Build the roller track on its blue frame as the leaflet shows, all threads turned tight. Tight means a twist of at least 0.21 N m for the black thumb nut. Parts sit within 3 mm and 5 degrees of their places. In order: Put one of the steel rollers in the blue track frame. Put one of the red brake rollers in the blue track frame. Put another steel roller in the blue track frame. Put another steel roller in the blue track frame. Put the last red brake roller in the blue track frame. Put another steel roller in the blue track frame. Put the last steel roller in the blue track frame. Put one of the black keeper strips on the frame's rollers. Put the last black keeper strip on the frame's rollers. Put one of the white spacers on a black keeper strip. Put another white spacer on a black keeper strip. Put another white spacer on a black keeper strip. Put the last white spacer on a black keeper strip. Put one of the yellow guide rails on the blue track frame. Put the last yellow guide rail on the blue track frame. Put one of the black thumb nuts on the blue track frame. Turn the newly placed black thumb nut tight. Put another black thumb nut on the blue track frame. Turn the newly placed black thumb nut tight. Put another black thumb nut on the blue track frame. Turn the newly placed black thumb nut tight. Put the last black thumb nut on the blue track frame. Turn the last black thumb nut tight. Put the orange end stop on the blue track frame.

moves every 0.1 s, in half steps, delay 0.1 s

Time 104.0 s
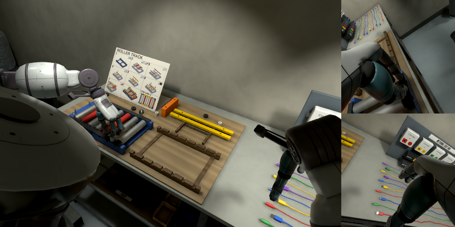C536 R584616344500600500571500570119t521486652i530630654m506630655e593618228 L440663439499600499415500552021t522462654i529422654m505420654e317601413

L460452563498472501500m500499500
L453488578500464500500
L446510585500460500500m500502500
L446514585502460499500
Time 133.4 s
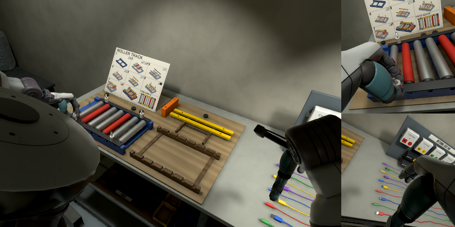C536 R584615344500600500571500570119t521486652i530630654m506630655e593618228 L386672473528596496470505405009t522458653i530429655m506427654e296572371

L502500499500500500500i500499500m500499500
L500496500t500501500i500499500m500499500
L500490500t500502500i500497500m500497500
L500462500t500506500i500492500m500493500
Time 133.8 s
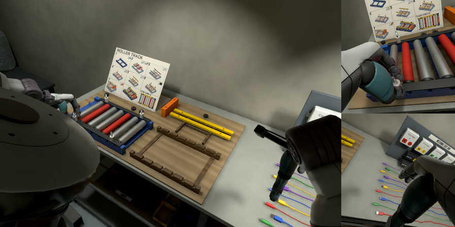C536 R584615344500600500571500570119t521486652i530630654m506630655e593618228 L386673473528596497471505404013t521460653i530427655m506425654e296572371

L506434499t500502500i500497500m500498500
L532426495501500502500t500504500i500495500m500497500
L565440488502502503500t500504500i499496500m500497500e506494510
L593470485502504503500t500503500e507518535
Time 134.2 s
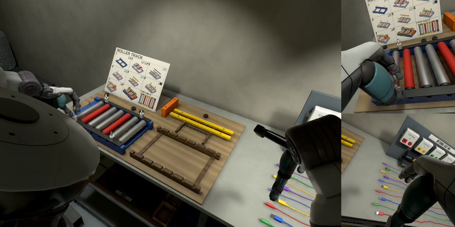C536 R584615344500600500571500570119t521486652i530630654m506630655e593618228 L389662473528596497471506404021t521463653i530422655m506421654e296568368

L609496485502506503500
L615512483502506503500i500499500
L614514482503506505500
L616512481503506505500
